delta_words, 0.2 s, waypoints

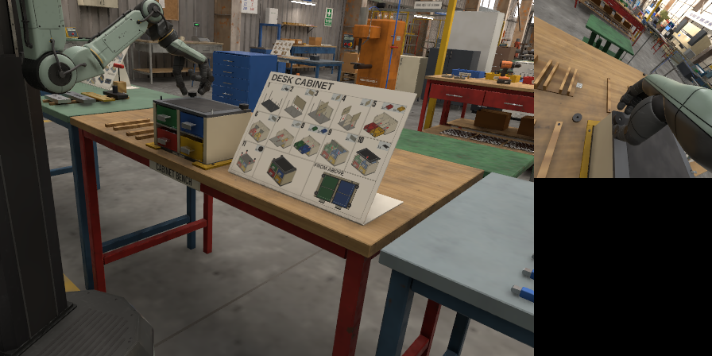R -233 201 1355, 5 100 2, 92 -5 38, 35, tips 20 31 148, 31 84 149, 8 85 149, -13 48 79. Base. Camera 1233, 2 34 94, 100 -6 0

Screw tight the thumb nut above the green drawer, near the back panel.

R down 3 near 1 ccw 10 close 3t500503500i500498500m500498500r500500499 B500500500
